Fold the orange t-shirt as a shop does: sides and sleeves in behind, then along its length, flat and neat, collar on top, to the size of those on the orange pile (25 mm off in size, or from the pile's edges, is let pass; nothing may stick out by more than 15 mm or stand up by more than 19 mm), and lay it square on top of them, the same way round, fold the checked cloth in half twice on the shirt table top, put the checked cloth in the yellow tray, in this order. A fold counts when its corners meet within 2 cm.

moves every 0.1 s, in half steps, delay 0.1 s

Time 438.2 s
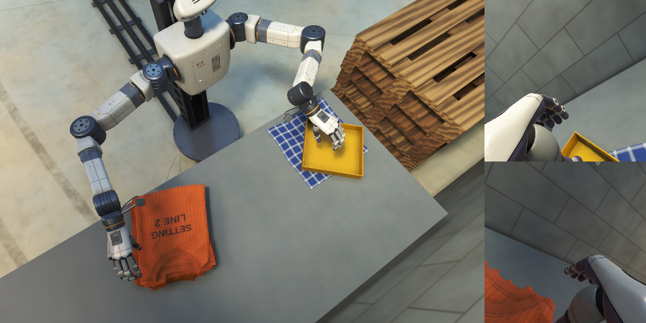C566 R419764271526587457522452415094t515492624i521600626m504602625r487603622l472600605e362746384 L589753380531591471432542560060t515491624i521416625m504416625r488415622l472413609e580732489

R470500504500504500500 B500500509
R474500504 B500500508
R479500503500502500500 B500500506
R483500503500502500500 B500500504
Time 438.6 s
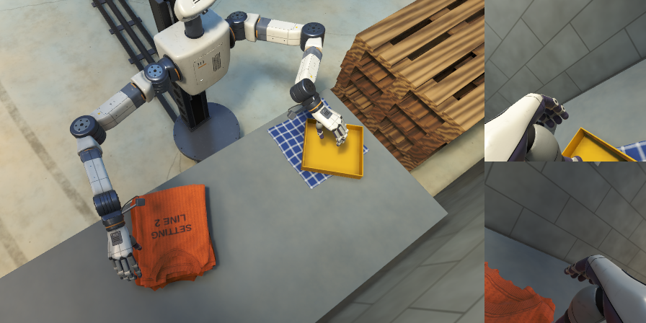C566 R419764272526587457522452415094t515492624i521600626m504602625r487603622l472600605e363746385 L592753384532591472431542558060t515491624i521416625m504416625r488415622l472413609e580732492

R489500502 B500500503
R496500500
R497500499
hold
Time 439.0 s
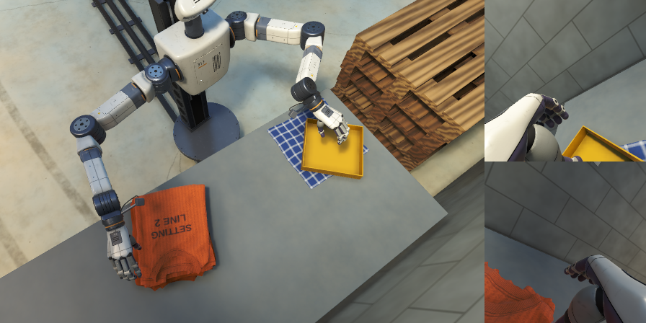C566 R419764272526587457522452415094t515492624i521600626m504602625r487603622l472600604e362746385 L593753385532591473430542558060t515491624i521416625m504416625r488415622l472413609e580732494

hold
hold
R509500504501496502500t500504501i500500499m500496500r500495500l500496502
R521500508502492503500t500504500i500499499
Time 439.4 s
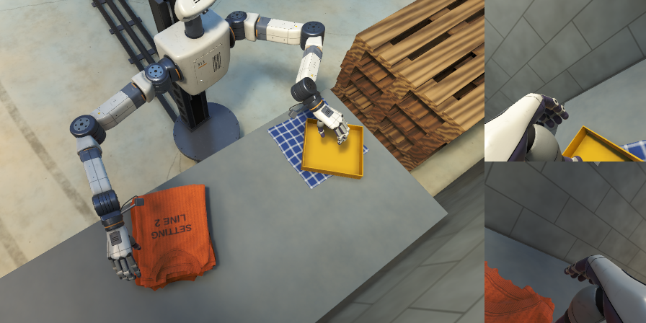C566 R419764272526587458522452415094t515492624i521600626m504602625r487603622l472600605e362746385 L593753385532591473430542558060t515491624i521416625m504416625r488415622l472413609e580732493

R537500515504486507500m500495500r500495500l500496502
R549500520506482510500i500502499m500495500r500495500l500496502
R563500523507478512500m500495500r500495500l500496502
R570502528508474514500i500504498m500495500r500495500l500496502
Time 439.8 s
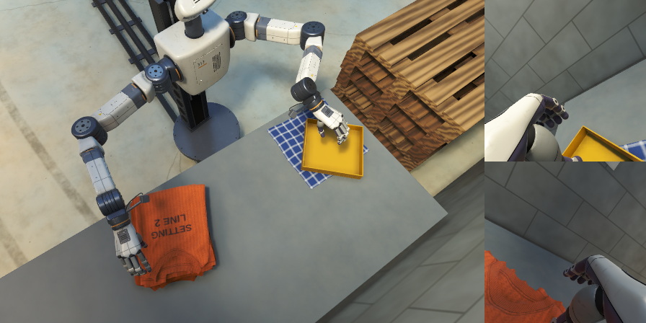C566 R427764275525589463533456417083t516497626i521595627m504595625r488596621l472595607e364746383 L593753385532591473430542558060t515491624i521416625m504416625r488415622l472413609e580732493

R577504531508472514500t499494499i500509498m500495500r500495500l500496501
R578504530509470515500m500495500r500495500l500496501
R578508526508470514500m500495500r500495500l500495501
R576516522508470514500m500495500r500495500l500498500
